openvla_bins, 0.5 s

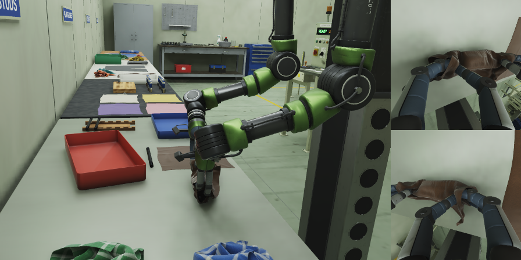R 6 114 1158, 0 99 -11, -11 11 99, 6, tips 0 -4 143, 12 8 142, -12 31 146. L 19 156 1019, -7 77 63, -7 -64 77, 9, tips 0 4 143, 12 -8 142, -12 -35 146. Base. Camera 1316, 4 -96 -29

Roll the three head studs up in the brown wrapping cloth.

128 126 127 128 128 128 0 128 128 128 128 128 128 128 128 128 128 127 128 128 128 128 0 128 128 128 128 128 128 128 128 128 128 128 128
